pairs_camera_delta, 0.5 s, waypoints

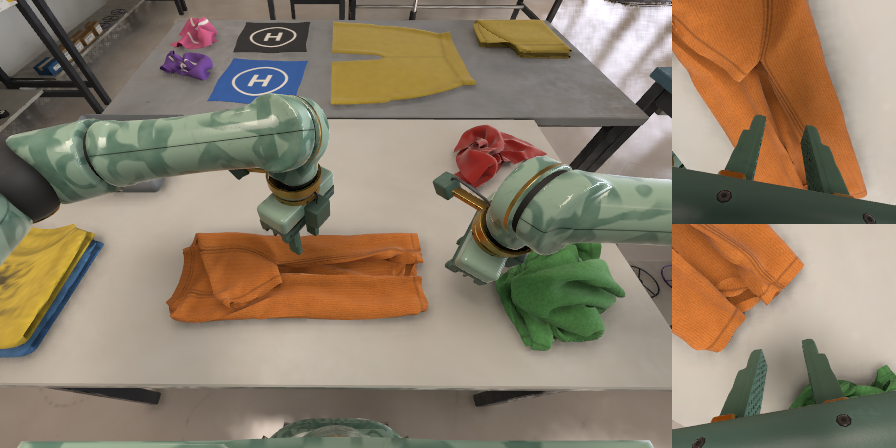R 200 49 471, 2 32 95, 53 -81 26, 35. L -53 23 487, 0 58 81, 57 -67 48, 35. Base. Head 0 54. Camera 515, 0 -59 -81

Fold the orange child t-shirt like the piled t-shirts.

R: position x=-6 y=+10 z=-10 rotation rx=-5.5 ry=+5.3 rz=+14.6 | L: position x=+50 y=-18 z=+13 rotation rx=-0.4 ry=+10.0 rz=+14.3 grip=+3 | base forward=+0 left=+0 turn_left=+0.0
